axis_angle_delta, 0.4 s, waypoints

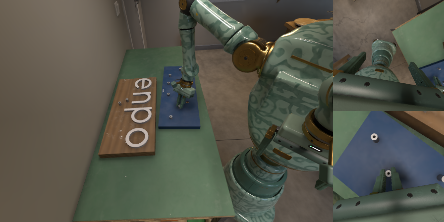R 115 -507 41, 39 -1 -92, -2 -100 0, 14. L 348 -16 334, 0 0 -100, 0 -100 0, 110. Base. Camera 635 -99 698, -49 -49 -73, -66 75 -6

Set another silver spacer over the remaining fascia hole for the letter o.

right position: 0.0 0.1 -0.2; rotation: 0.93 0.37 0.02 0.5; gripper: 3.2
left position: 0.0 -0.1 0.0
base: 0.0 0.0 0.0
